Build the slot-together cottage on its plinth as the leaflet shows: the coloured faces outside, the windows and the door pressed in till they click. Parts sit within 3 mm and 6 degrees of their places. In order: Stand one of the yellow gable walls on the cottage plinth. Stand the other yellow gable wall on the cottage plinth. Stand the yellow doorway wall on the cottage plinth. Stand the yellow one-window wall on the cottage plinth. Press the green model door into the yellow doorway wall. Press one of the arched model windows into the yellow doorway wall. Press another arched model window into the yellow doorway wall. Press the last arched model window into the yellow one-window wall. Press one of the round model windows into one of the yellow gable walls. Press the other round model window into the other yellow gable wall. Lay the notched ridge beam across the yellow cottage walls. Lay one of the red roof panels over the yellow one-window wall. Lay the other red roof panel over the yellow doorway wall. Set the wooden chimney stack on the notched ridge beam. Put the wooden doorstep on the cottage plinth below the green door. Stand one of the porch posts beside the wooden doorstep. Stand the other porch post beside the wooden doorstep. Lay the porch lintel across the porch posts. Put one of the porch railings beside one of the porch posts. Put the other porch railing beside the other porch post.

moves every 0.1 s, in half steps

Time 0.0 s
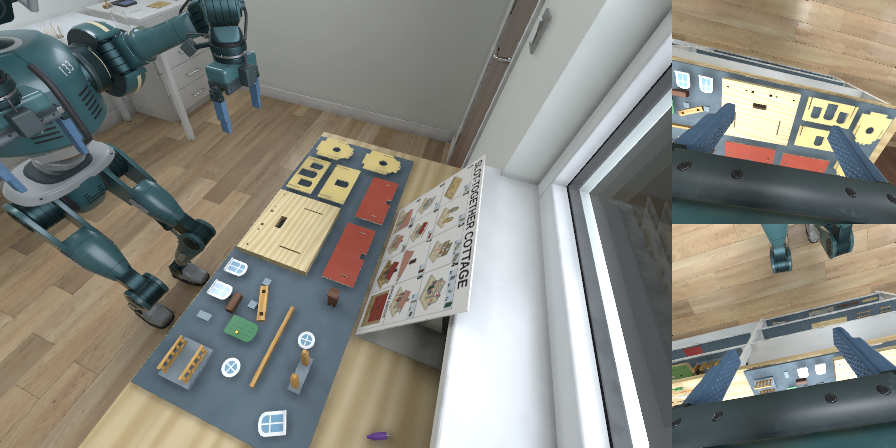C550 R372592359500600500538501593110e339571300 L448591411500600500537500593110e419560476

hold
B503501500
B512505500
B525509501
B538514502
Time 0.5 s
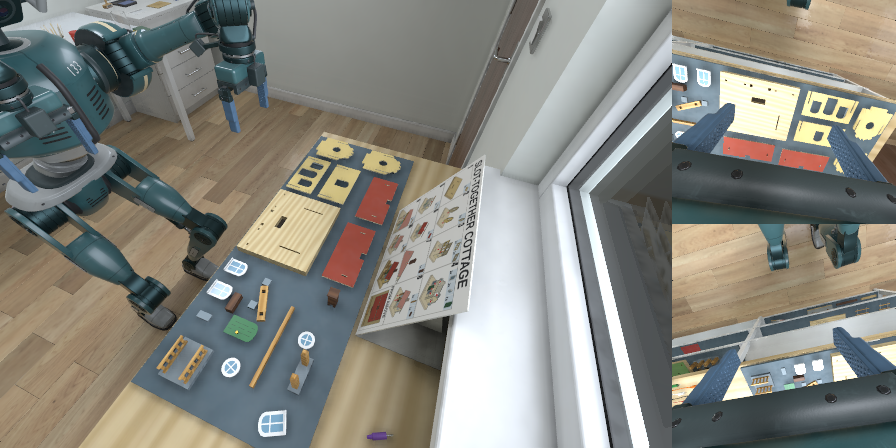C550 R379592359500600499538501593110e344571300 L454591411501600500537500593110e424560476

B548517502
B555520502
B559521502
B560522502
B559522502
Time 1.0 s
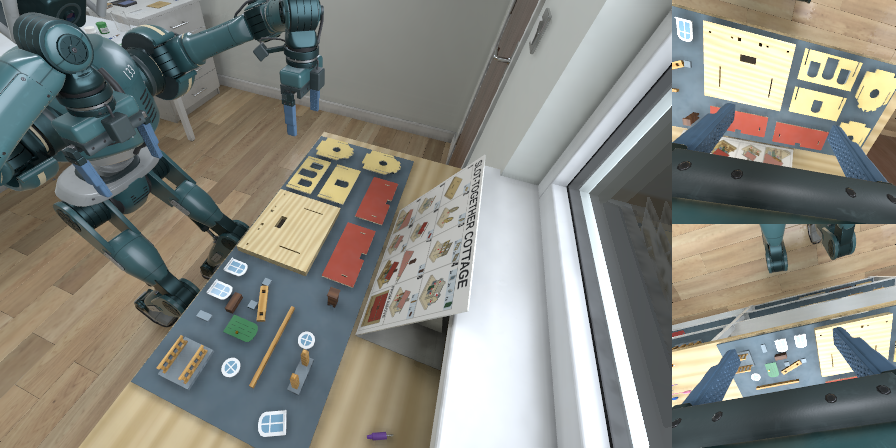C550 R412592358500600500537501593110e376571299 L487591411500600500536500593110e454560476

B555521502
B549518502
B540514502
B528510501
B516506500
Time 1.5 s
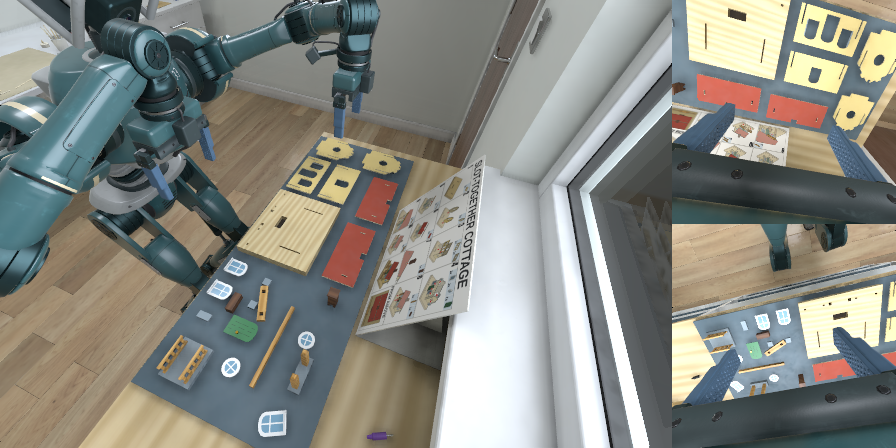C550 R435593358499600500536501593110e402571299 L510592411500600500536500593110e479560476

hold
hold
hold
hold
hold
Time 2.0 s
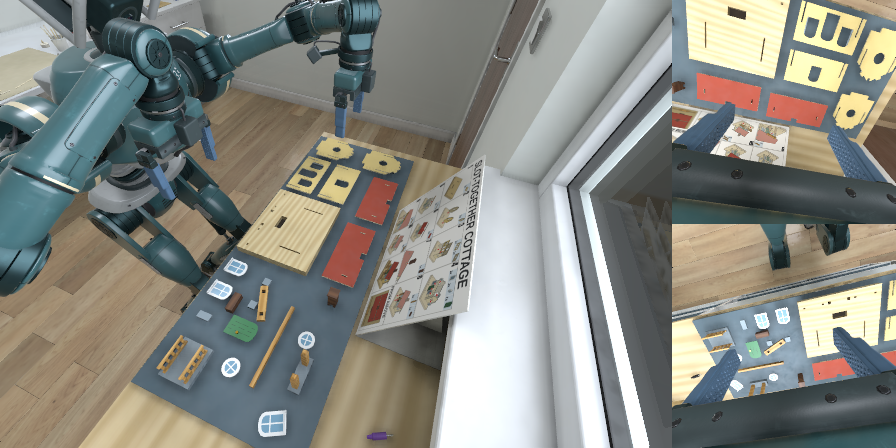C550 R435592358500600500536501593110e403571299 L510591411500600500536500593110e481560476

hold
hold
R508504506506504500500e493496498 L506508507
R517508516515510502460e486492494 L511520516500500500460
R532516526528520502460e481492493 L520538527500500500460
R546520537538526502460e487508491 L529552537500500500460
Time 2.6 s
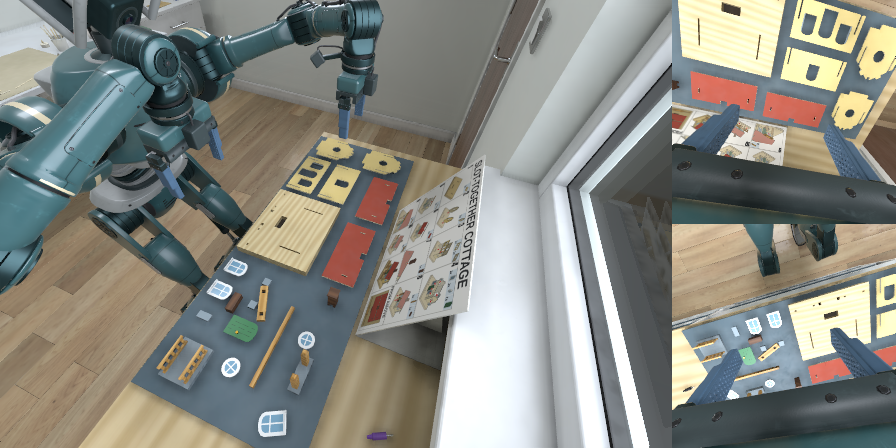C550 R438594360499600507541494591105e401570298 L511594413500600500536500593100e481562479

R561526547550534500460e492534488 L539566549500500500460
R572530554558540500460e499558488 L543576556500500500468
R579530556563542494460e497572488 L546582560
R578528555562542491460e488572487 L547582561
R572522546555538488465 L547582561
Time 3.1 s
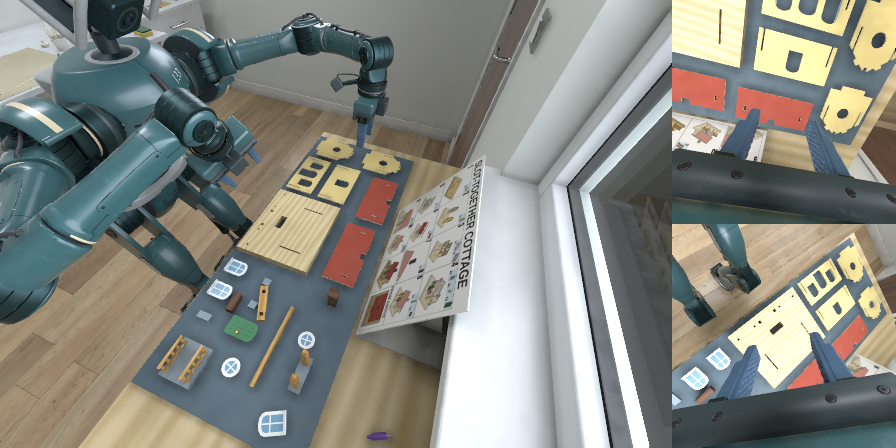C550 R457602374513582555568452556055e400583295 L524615428500600500536500593055e482573490

R561518539544532487500 L547582561500502500500
R546512528533524491500 L549584561
R528508519521516494500 L549584561
R513504509511508495500 L547582561
L544578560501500498500e499528511
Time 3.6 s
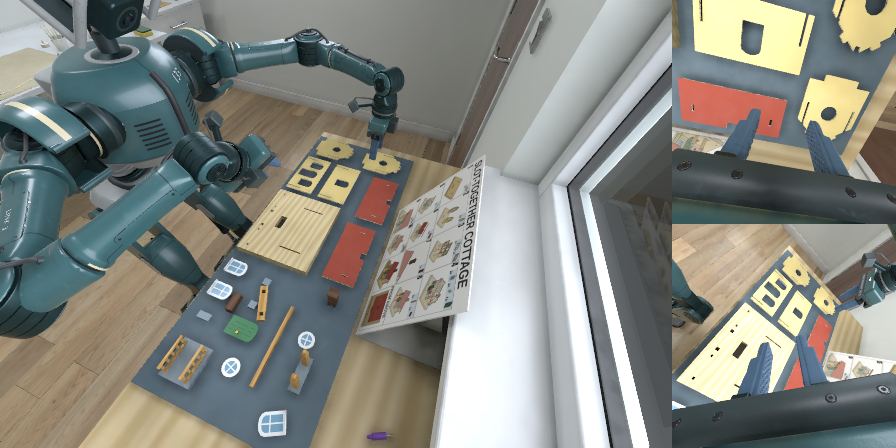C550 R467605381530564570572436527029e397592294 L536637444500600500537501593055e482583496

L540570553
L534558544
L525542530
L516526520
R500500500 L509512508
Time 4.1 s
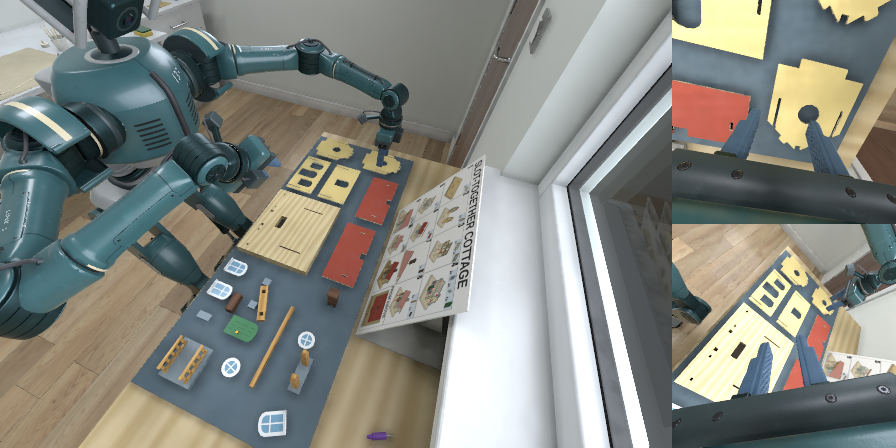C550 R467605381531564570572436527029e397592294 L544651454500600500537500593055e482589496

hold
hold
hold
hold
L498516501
L498532501
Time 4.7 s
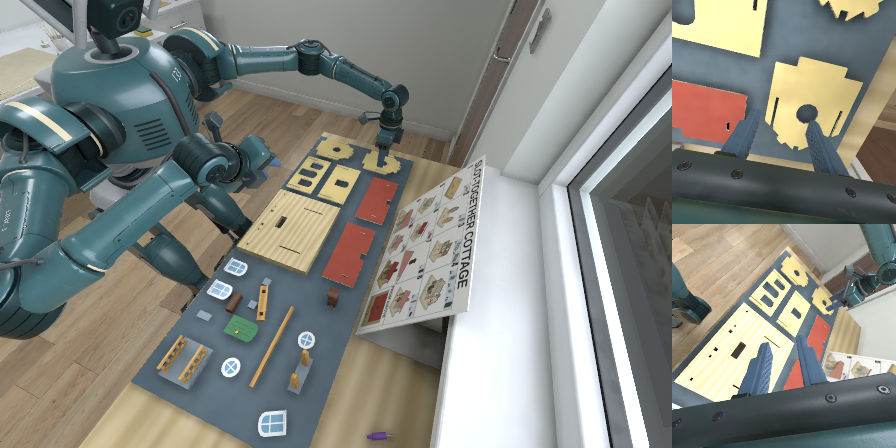C550 R467605381531564570572436527029e397592294 L545652455501600500537500593055e482590496

L498542501499498502500
L499540498
L498530499
L500516500
L500506500
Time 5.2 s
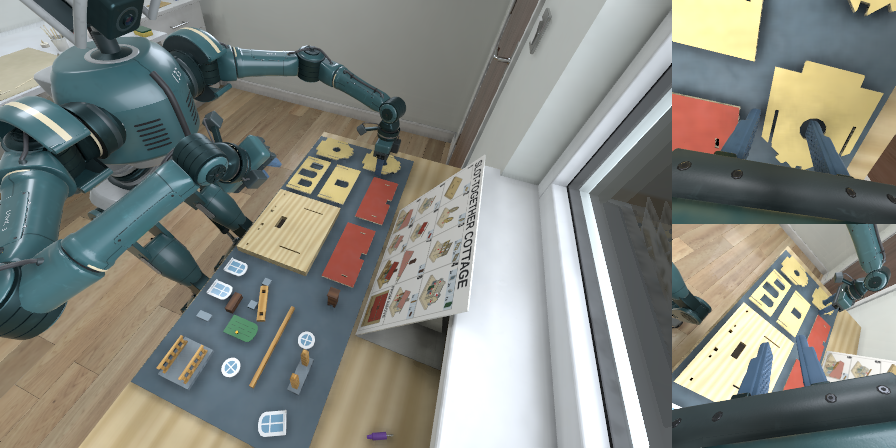C550 R467605381531564570572436527029e397592294 L544660455500600499536501593055e482594495

hold
hold
L500500500500500500479
hold
hold
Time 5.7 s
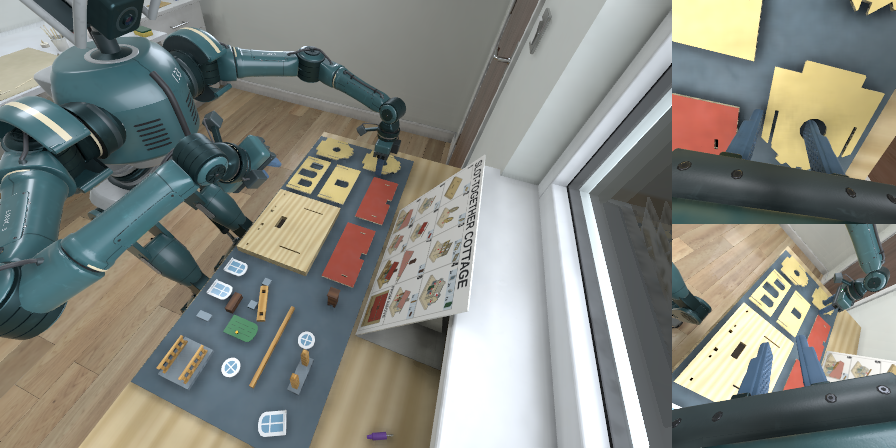C550 R467605381531564570572436527029e397592294 L544661455500600499536501593044e482594495

hold
hold
hold
R504506507 L500494500
R507516519 L500488500
R513528532 L498476499500502500500
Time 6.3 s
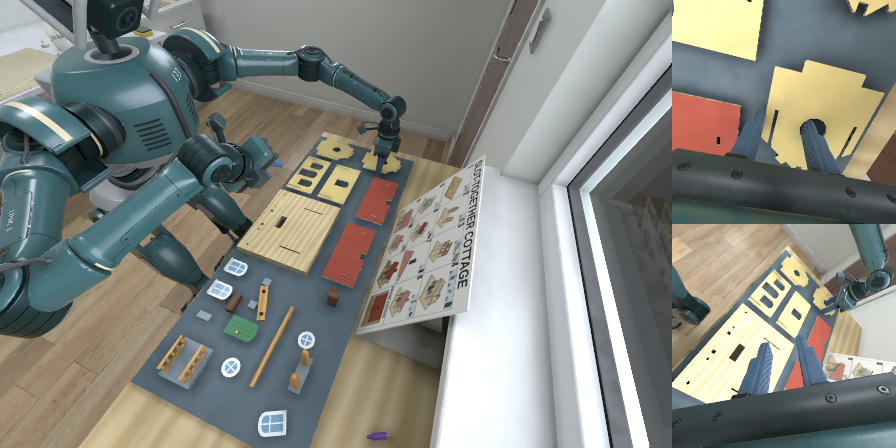C550 R469607383531564570572436527029e399593295 L544659455500600499536501593043e482593495

R517536539 L493470496498506499500
R520538542 L482462488493516496500e493478527
R518538543 L469460478488526495500
R514530533 L450460464481540493500
R509522523 L435464454475552493500
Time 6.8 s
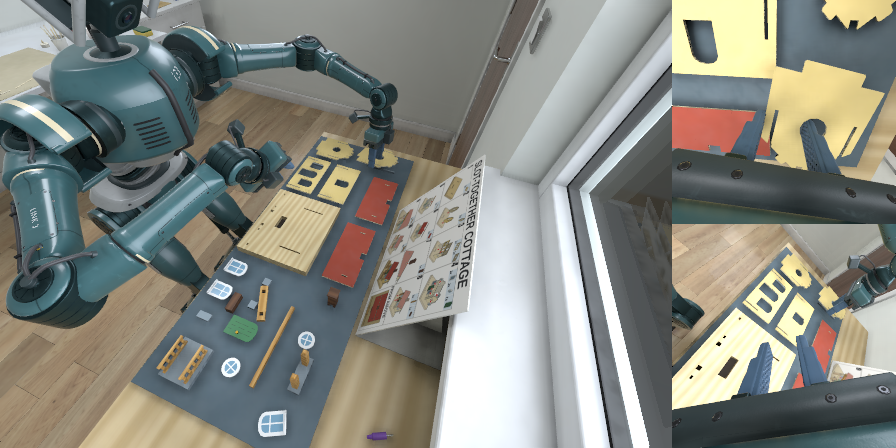C550 R473616393530564570572436527029e407596299 L538650450503600491553506585043e479589504

R505508511 L424464447471562494500
L415466443468566497500
R500500500 L412466440466568499500
R500500500 L408466441466568504500e484502525
L407466444467568509500
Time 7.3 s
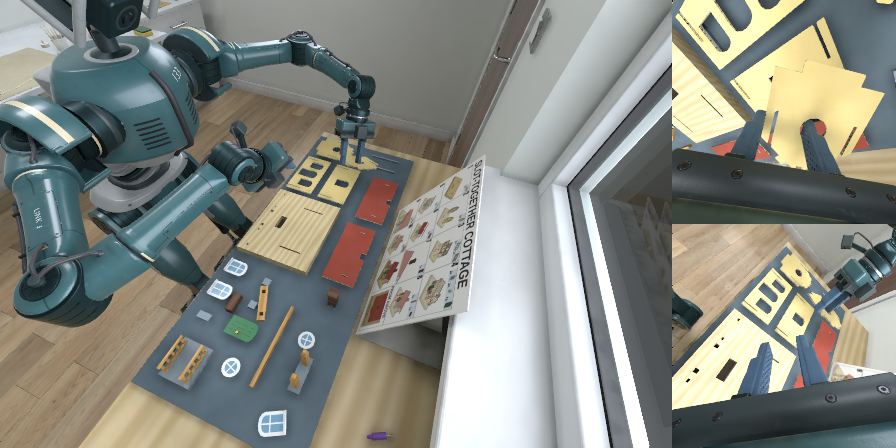C550 R473617394531564570572436527029e408597300 L513640434490592462592523531043e473590514

L407464444468568511500
L405464446469568515500
L404464449472568518500
L405464450475568522500
L408464454478566525500e528512446
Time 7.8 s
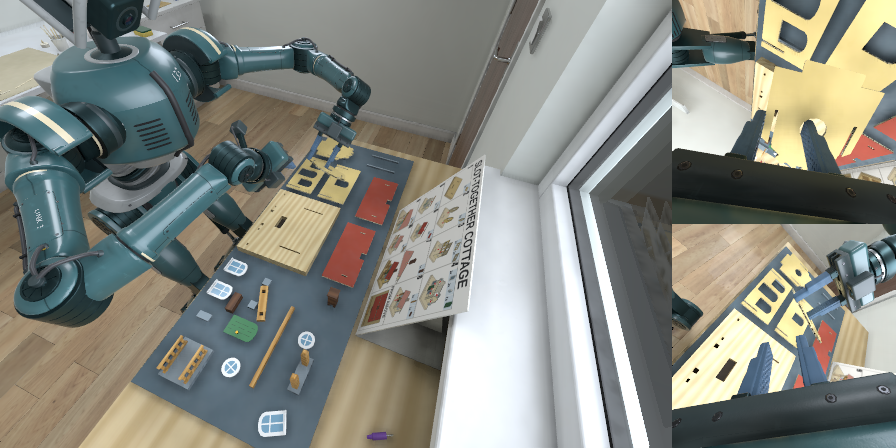C550 R473617394531564570572436527029e408597300 L491631422455579457589535471043e476593509

L418468461482558524500e526510445
L430472468485548521500e522508448
L450480479490534515500
L469488486495522510500
L486494494497512505500
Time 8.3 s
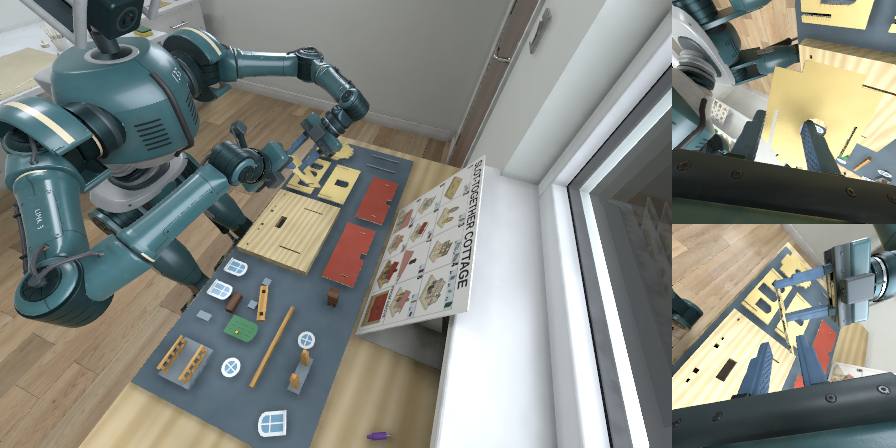C550 R473617394531564570572436527029e408597300 L474625415428564473563543435043e481595498

L495498497
hold
L500500500
R501502502
R505508509502500501500
R507514519
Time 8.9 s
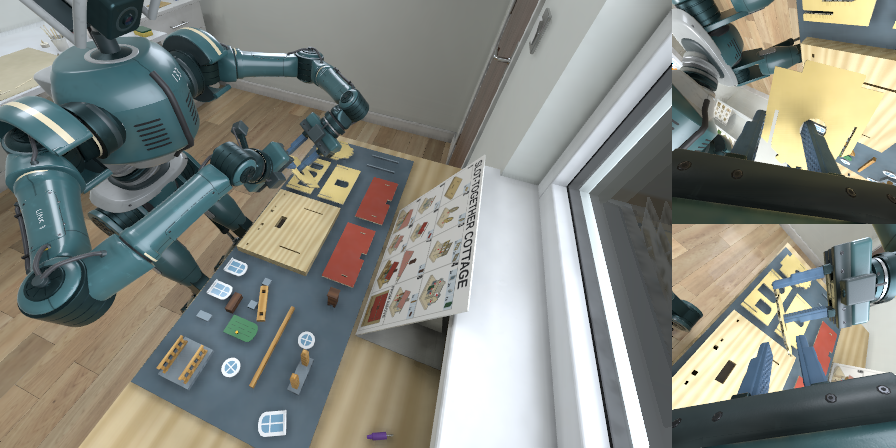C550 R474618395530564571572436527029e408597300 L474625415428564473562543435043e482596497

R512524528
R516532535502500499500
R514532535
R513526530e522506519
R508516521
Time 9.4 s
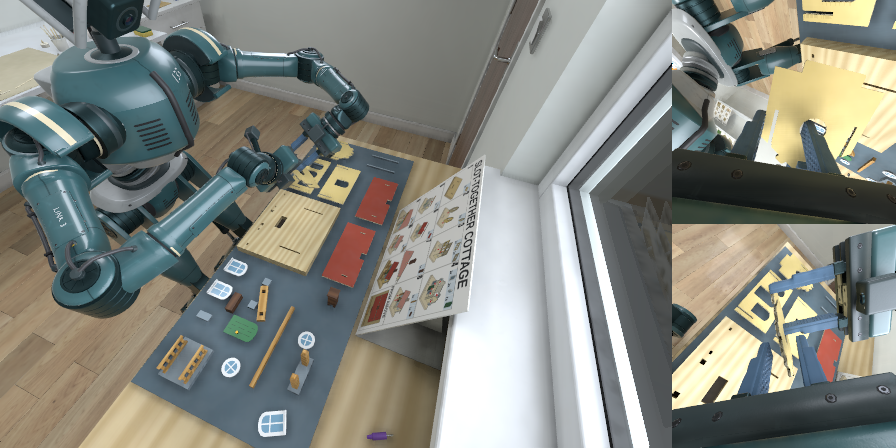C550 R477625404530563572572436526029e414601305 L474625415428564473562543435043e482596497

R506508513
hold
R500502500
hold
R500500500500500500471
hold
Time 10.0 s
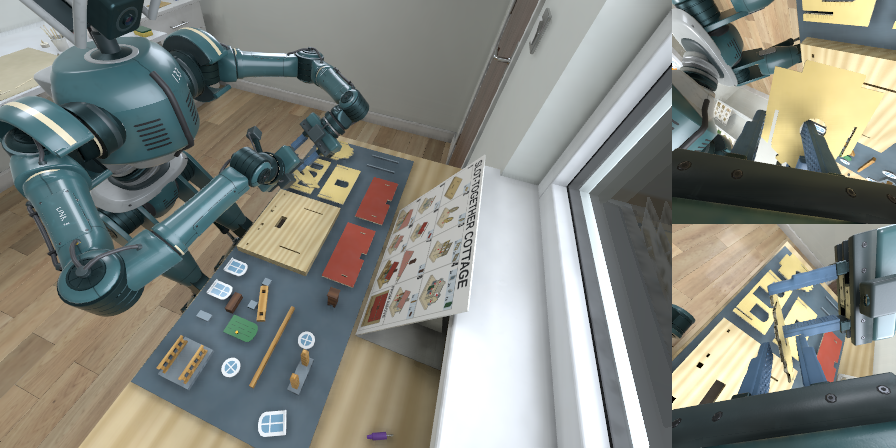C550 R478626405530563572572435526024e415601306 L474625415428564473562543435043e482596497

hold
hold
hold
hold
hold
hold
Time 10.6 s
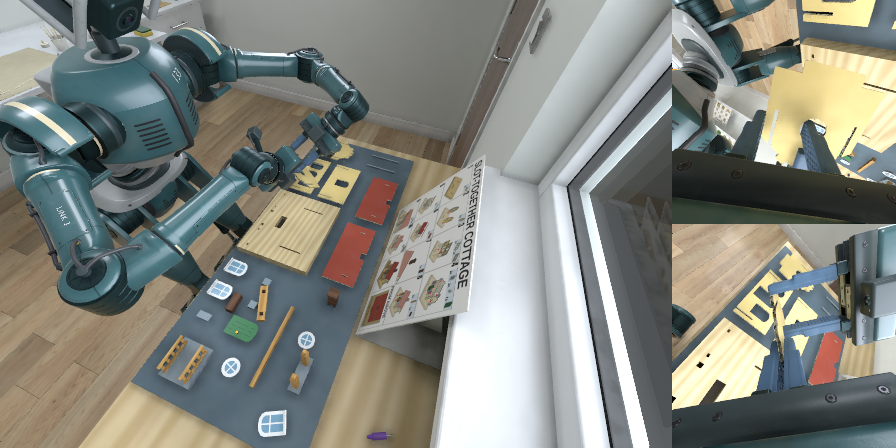C550 R478626405530563571572436527003e416601306 L474625415428564474562543435043e482596497

L500500500498500501514
L500500500500500500510
hold
hold
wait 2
L502498501
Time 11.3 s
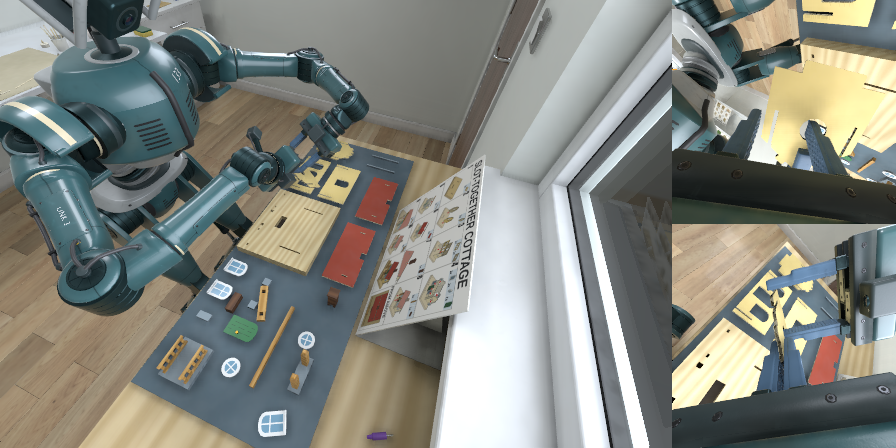C550 R478626405530563572572435526003e415601306 L474625415428564474562543435053e482596497

L509492504
L519486509
L528480517501498498500
R501500496499504502500 L535486534504496491516
R502500491497514505500 L536498554506496484500
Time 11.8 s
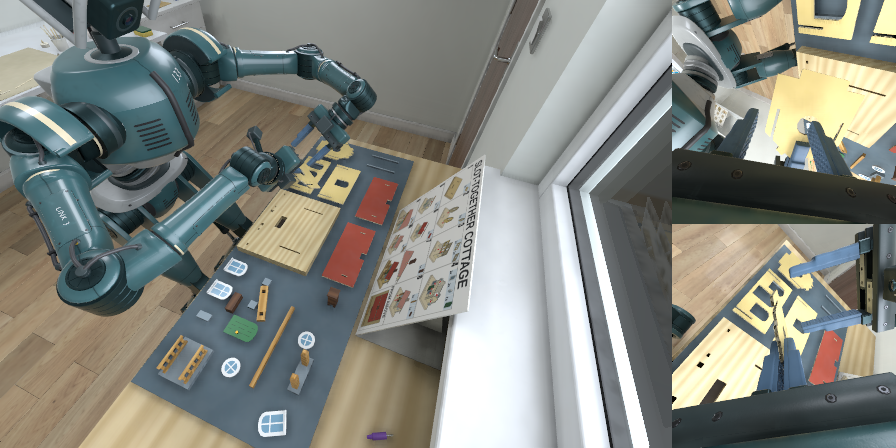C550 R478626404531563571572436526003e415601306 L480622419430567473565542436059e481594498

R501502483491528507500 L534518574510494476500
R502504470487542512500 L530536591512492469500e465484575
R502506458482556518500 L528550604515490465500
R503504451482566524500 L525556609518488462500
R502504448483574528500 L523558610521488463500
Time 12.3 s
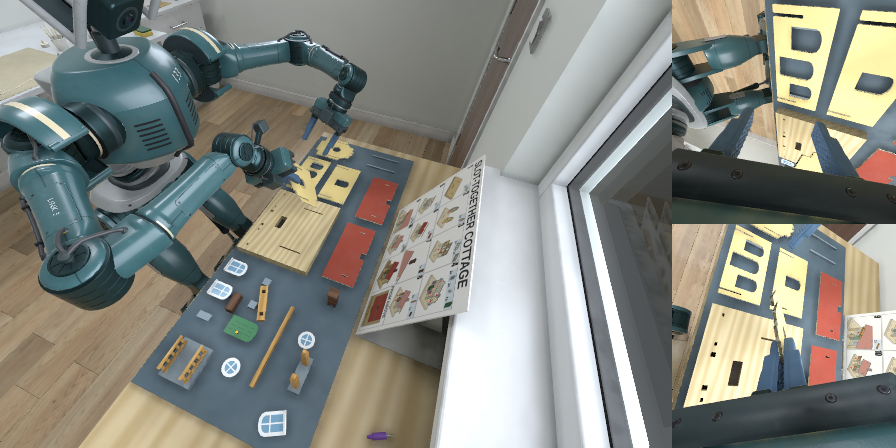C550 R479627394547577542586450495003e416592305 L488633445458588478581526448069e472591517

R499506444486576529500 L524556612521488463500
R497506447488576531500 L524556612521488463500
R495504447493576533500 L524554612522488462500
R492502450497576534500 L522550606522490467500
R490502451504576534500 L521544594518492470500
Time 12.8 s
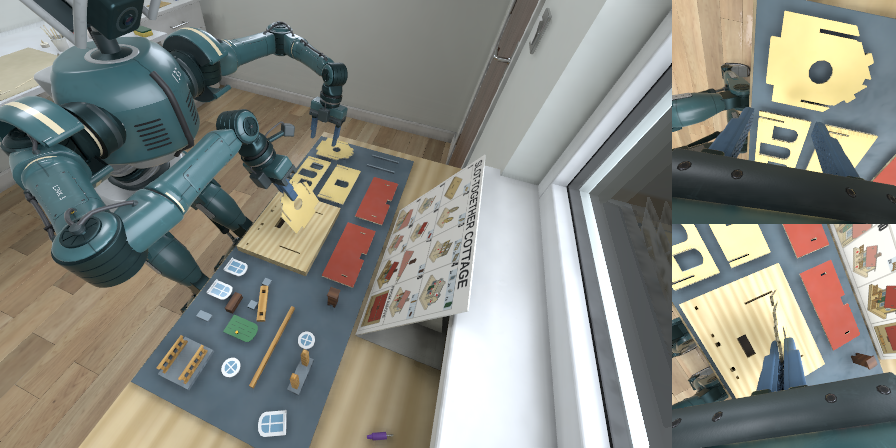C550 R478628382541591508578470445003e422585310 L494646471487599491591508459069e454591535

R491502453507576533500 L515534573514492477500
R491502453511576530500 L510522549512494484500
R489502455515576529500e498492499 L506512527508498491500
R490502457518576528500 L503506512
R493502460521574523500
